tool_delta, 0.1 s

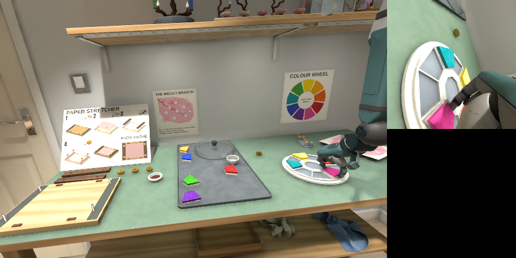R 487 373 564, 37 92 15, -37 0 93, 26, tips 16 19 124, 15 74 126, 6 45 67. Base. Camera 406, -2 31 95, 100 6 0

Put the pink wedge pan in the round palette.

R500500501500500500485t499503500i500497500m500500500 B500500500
